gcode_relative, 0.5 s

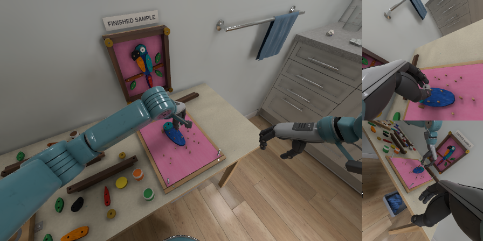R 402 -290 145, 0 0 -100, 64 77 0, 44, tips 15 17 125, 23 75 125, 6 76 126. L 543 11 101, 0 -1 -100, -95 32 0, 14, tips 15 -31 124, 24 -59 125, 7 -61 125. Base. Head 0 49. Camera 164 0 554, 66 0 -75, 0 -100 0

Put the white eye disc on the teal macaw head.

T2 G91 G1 X36.2 Y31.4 Z-2.1 A0.1 B0.3 C32.1 S0.1
